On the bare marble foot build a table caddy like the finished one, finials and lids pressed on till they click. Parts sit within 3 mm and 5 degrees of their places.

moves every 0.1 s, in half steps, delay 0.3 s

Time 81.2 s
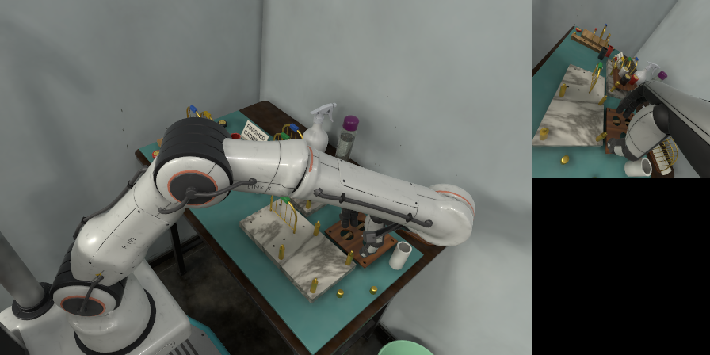C543 R567670386498600506469493595074t521519677i533614678m509614678r486557593l470555584e485584345

R514522560498470496500
R512532555497474498500
R509540543497480498500
R507546531500486497500
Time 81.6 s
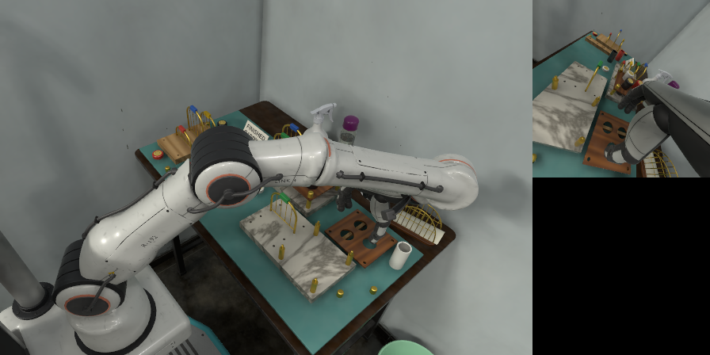C543 R571674399499600503448497585094t521509677i534624678m509624677r486557593l470555584e494594353

R503542515500492497500
R499530504
R497516500501500498500
R498506499
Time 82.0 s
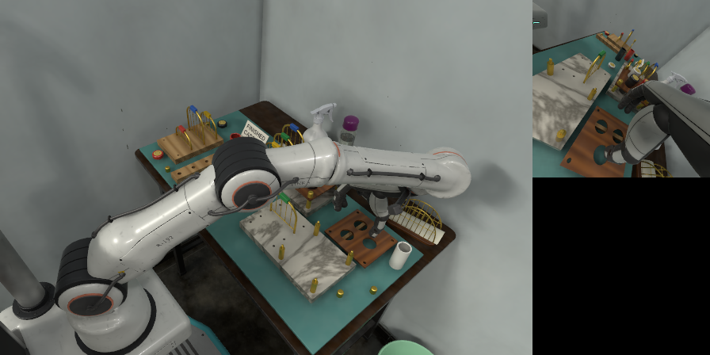C543 R573683406500600500439500579094t521509677i534624678m509624677r486557593l470555584e499602358

hold
R498498499
hold
hold
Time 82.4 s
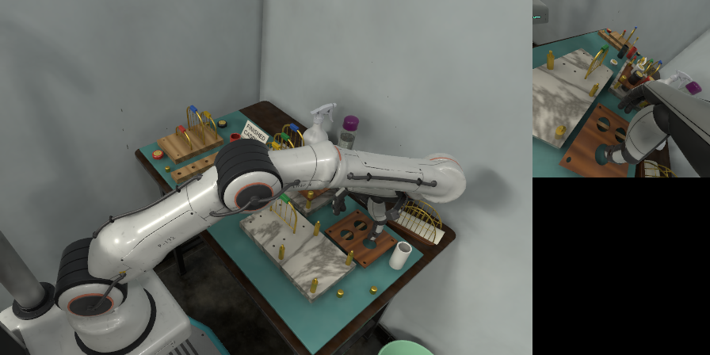C543 R573686406500600501439500579094t521509677i534624678m509624677r486557593l470555584e499602358

hold
hold
hold
R497506500
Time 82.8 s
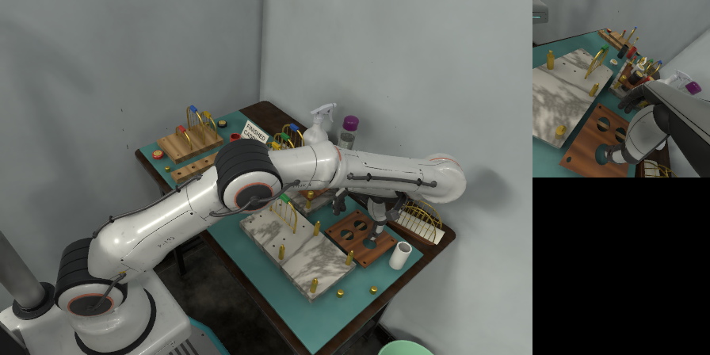C543 R573686406500600501439500579094t521509677i534624678m509624677r486557593l470555584e499602358

R497514500503500500500
R497520500
R498522499
R498520499
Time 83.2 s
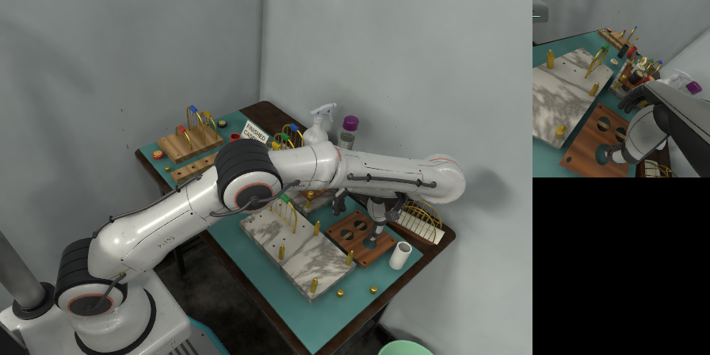C543 R573687406500600502439499579094t521509677i534624678m509624677r486557593l470555584e499602358

R498514499
R498506499
hold
hold
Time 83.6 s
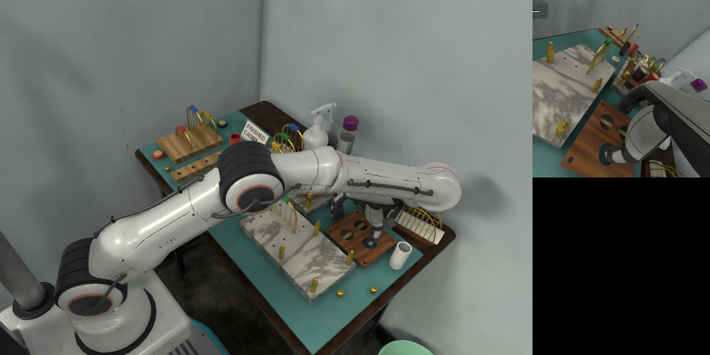C543 R573692406500600502439499579094t521509677i534624678m509624677r486557593l470555584e500604358

Rt500505500i500498500m500497500
R498500499t500511500i500493500m500492501
Rt500514500i500489500m500488500
Rt500512500i500489500m500488500
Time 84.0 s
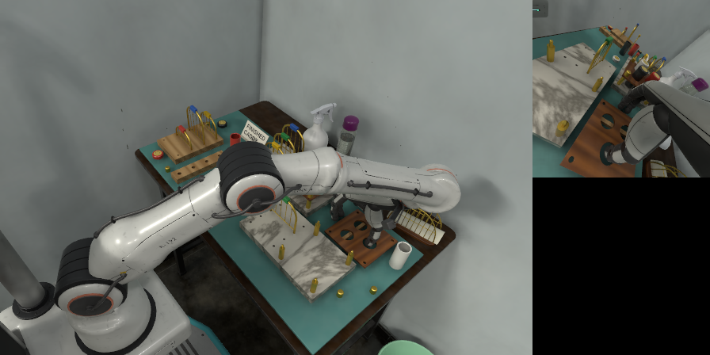C543 R573692406500600502439499579093t521510677i534624678m509624677r486557593l470555584e500603358

Rt500503500i500500499m500499500
Rt501513499i500497500m500496499r499501497l500501497
Rt501522498i499493500m500492498r500500496l501501496
Rt501523498i499490500m500489498r500500496
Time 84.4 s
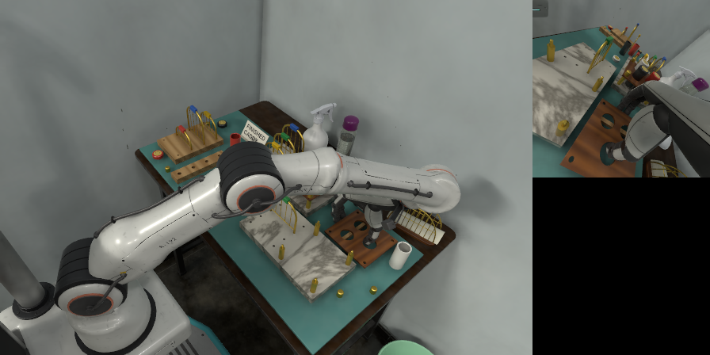C543 R573692406501600502439499579080t521515677i534617678m509617678r486557593l470555584e500604358

Rt501524497i499488499m500487498r500500496l501501496
Rr500500496
Rr500501496l500501497
Rr500501496l500501497
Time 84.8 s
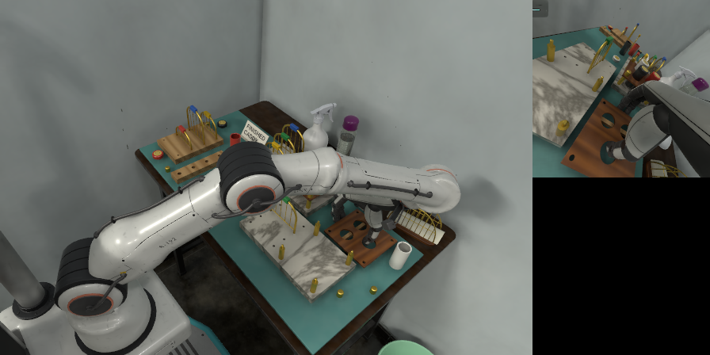C543 R573692406500600502439499579078t522518677i534618678m509618678r486557588l470557580e500604358

hold
Rr499501496l500501497
hold
Rr499501497l500501497
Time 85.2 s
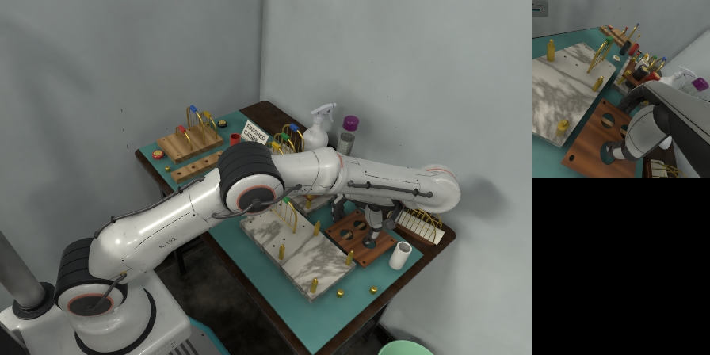C543 R573692406501600502439499579078t522518677i534617678m509617678r486558583l470558576e500604358

hold
Rr500502499
hold
hold
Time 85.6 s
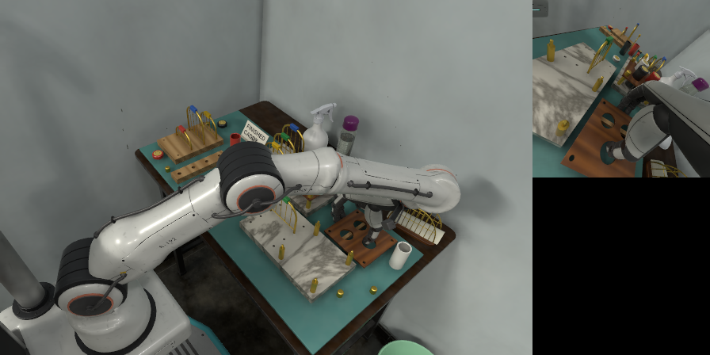C543 R573692406501600502439499579078t522518677i534617678m509617678r486559580l469559572e500604358

R497484500
R497470500
R500450500
R498438499500502500500
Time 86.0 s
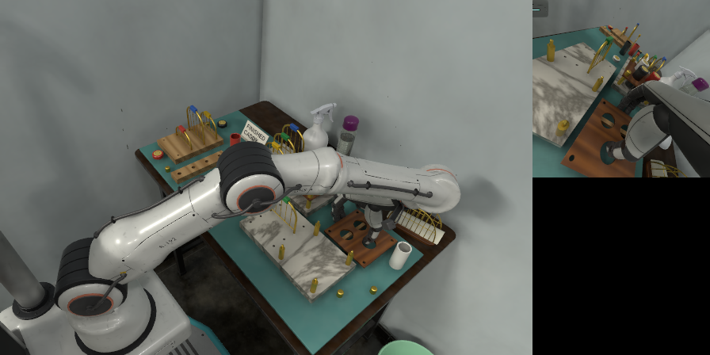C543 R573691406500600502439499579078t522518677i534617678m509617678r486560580l469559572e500603358

R494424495500518500500
R489420491500538500500
R484434485500556500500
R481454482500568500500
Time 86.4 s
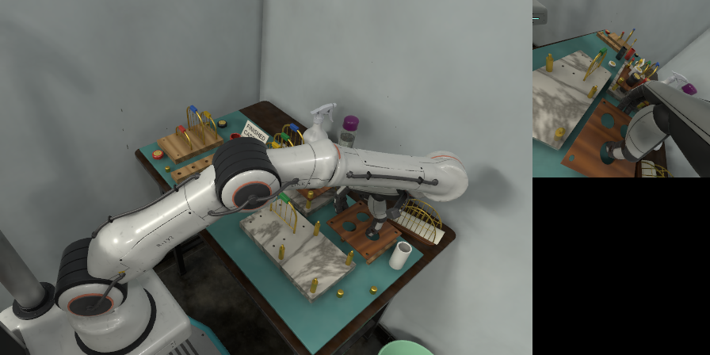C543 R573679406501600502443499582078t522518677i534617678m509617678r486560580l469559572e497598357

R478470483502572501500
R478474483501574498500
R479478481501572498500
R476480482501574498500
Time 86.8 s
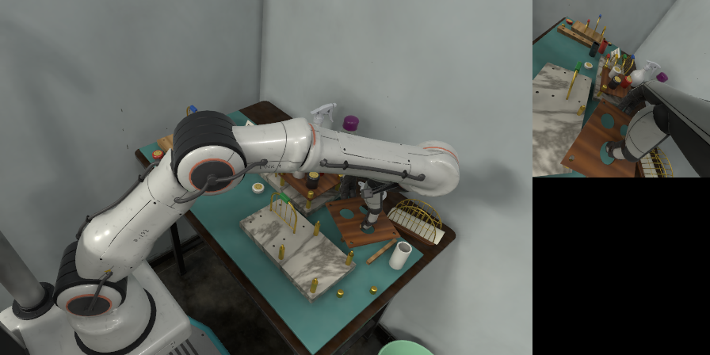C543 R569668403500600502487498599078t522518677i534617678m509617678r486560580l469559572e480581351

R476484482500572497500
R478486483500570497500
R481488485498566499500
R483490486498558499500
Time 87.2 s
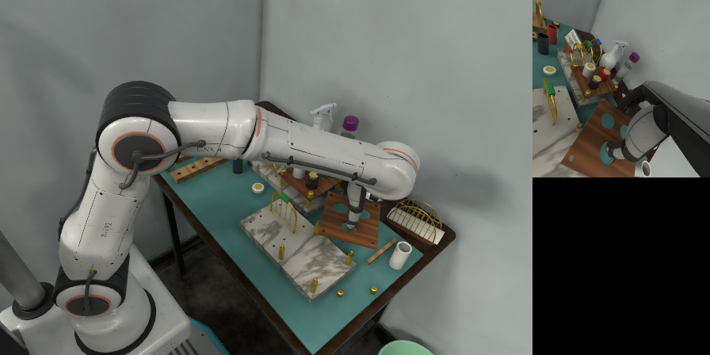C543 R565665399501600502541498591078t522518677i534617678m509617678r486560580l469559572e459570347

R484492488498552499500
R486494489498544499500
R487496490498540499500
R487496490498540499500
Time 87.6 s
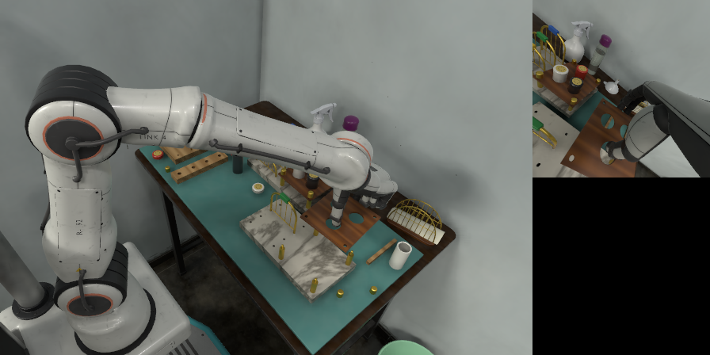C543 R561663395502600502577497563078t522518677i534617678m509617678r486560580l469559572e444566345

R488494493497538500500
R488494493497536500500
R489496491497538500500
R489498491497540500500
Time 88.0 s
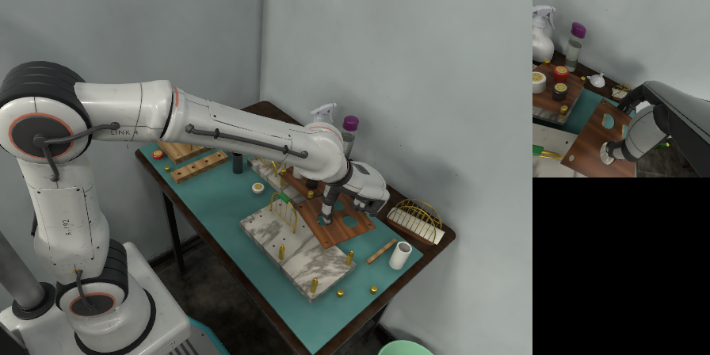C543 R559662394502600502593497538078t522518677i534617678m509617678r486560580l469559572e437565344

R490496490497542500500
R487498487497550500500
R485498486497556500500
R484498485497562500500
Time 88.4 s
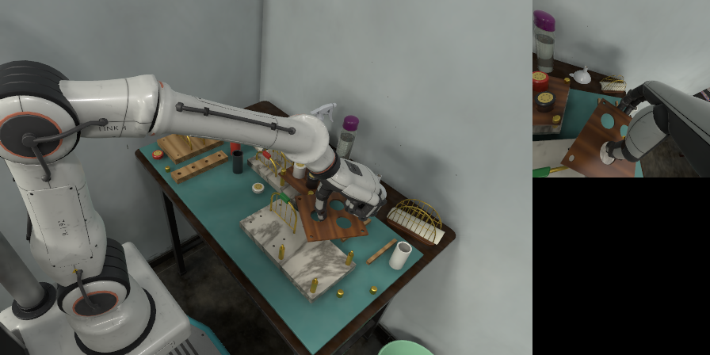C543 R557661392502600501600498508078t522518677i534617678m509617678r486560580l469559572e434564343

R482496484497568500500
R481498482497572500500
R482498484496574502500
R482502484498572503500
